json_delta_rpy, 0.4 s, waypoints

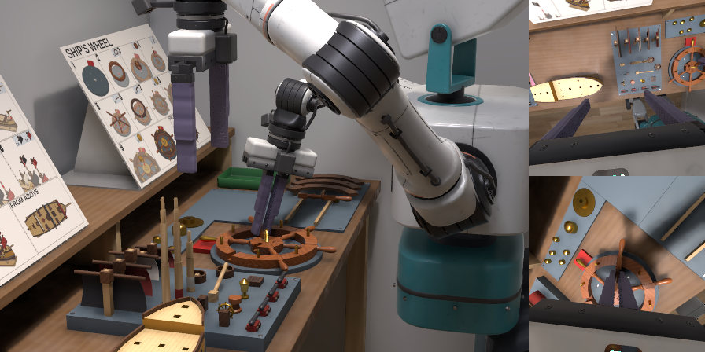R 415 -134 29, 22 13 -97, -84 -48 -26, 9. L 380 290 289, 0 0 -100, 0 -100 0, 128. Base. Camera 1 1392 584, 25 -93 -27, -97 -26 -1

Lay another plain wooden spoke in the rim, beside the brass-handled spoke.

{"right": {"position": {"x": 0.6, "y": 1.2, "z": -4.0}, "rotation": {"roll": -3.9, "pitch": 6.8, "yaw": 0.2}, "grip": 0.00}, "left": {"position": {"x": 0.2, "y": -0.1, "z": -0.1}}}
